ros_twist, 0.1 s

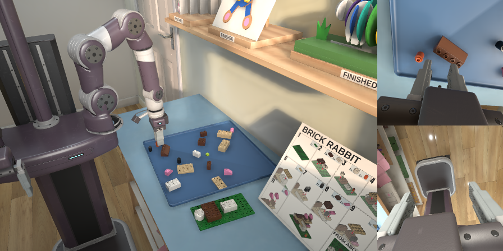R 335 -97 260, 0 0 -100, 0 -100 0, 94. L 5 398 61, 2 0 -100, 100 -8 2, 30. Base. Camera 974 114 742, -78 34 -52, 43 90 -5

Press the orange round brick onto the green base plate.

right_twist: {linear: {x: -0.004, y: 0.001, z: 0.002}, angular: {x: 0.00, y: 0.00, z: 0.00}}
right_gripper: {position: 0.094}
left_twist: {linear: {x: -0.084, y: 0.007, z: -0.034}, angular: {x: 0.00, y: 0.00, z: 0.00}}
left_gripper: {position: 0.030}
cmd_vel: {linear: {x: 0.000, y: 0.000}, angular: {z: 0.00}}
